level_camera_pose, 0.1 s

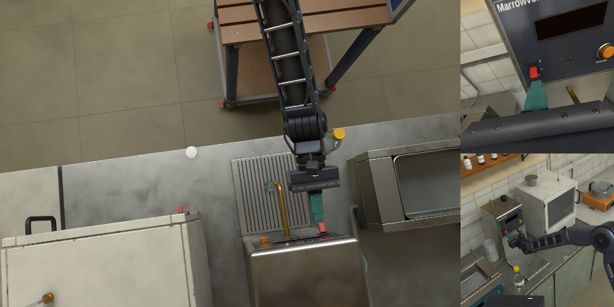R 210 834 -20, 13 21 -97, -99 0 -14, 0. Camera 1107, 0 99 16, 100 0 0
R552709245513521403401500486000

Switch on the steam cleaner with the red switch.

R553706244
